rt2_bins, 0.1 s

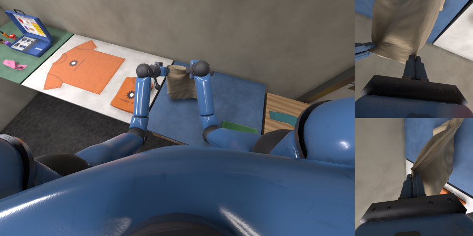R 647 -152 1160, 69 3 -72, -72 8 -69, 7. L 664 -1 1159, 61 -48 -62, 44 87 -23, 6. Base. Head -6 67. Camera 88 -6 1737, 38 -4 -92, -11 -99 0

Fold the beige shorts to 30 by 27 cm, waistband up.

0 120 132 123 128 129 125 241 122 132 124 128 130 125 235 128 128 128 128 128
